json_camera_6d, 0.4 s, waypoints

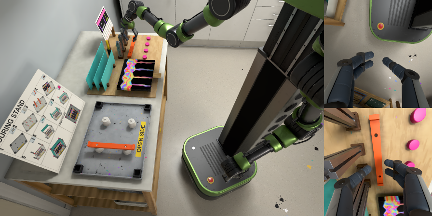R -219 -480 1403, 3 58 81, 100 5 -7, 29, tips 0 -24 145, 12 23 146, -12 23 146. L 378 384 1120, -2 59 81, 93 -29 24, 20, tips 0 19 145, 12 -18 146, -12 -18 146. Base. Camera 1748, -2 -58 -82
{"right": {"position": [-0.219, -0.480, 1.403], "rotation": [0.080, -0.813, 0.576, 0.996, 0.050, -0.067], "gripper": 0.029, "thumb": [0.000, -0.024, 0.145], "index": [0.012, 0.023, 0.146], "middle": [-0.012, 0.023, 0.146]}, "left": {"position": [0.378, 0.384, 1.120], "rotation": [-0.375, -0.752, 0.542, 0.927, -0.293, 0.236], "gripper": 0.020, "thumb": [0.000, 0.019, 0.145], "index": [0.012, -0.018, 0.146], "middle": [-0.012, -0.018, 0.146]}, "base": [0.000, 0.000, 0.000]}

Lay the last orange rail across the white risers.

{"right": {"position": [-0.217, -0.449, 1.444], "rotation": [0.078, -0.816, 0.573, 0.997, 0.051, -0.063], "gripper": 0.029, "thumb": [0.000, -0.024, 0.146], "index": [0.012, 0.022, 0.146], "middle": [-0.012, 0.022, 0.146]}, "left": {"position": [0.378, 0.385, 1.120], "rotation": [-0.375, -0.752, 0.542, 0.927, -0.293, 0.235], "gripper": 0.020, "thumb": [0.000, 0.020, 0.146], "index": [0.012, -0.018, 0.147], "middle": [-0.012, -0.018, 0.147]}, "base": [0.000, 0.000, 0.000]}
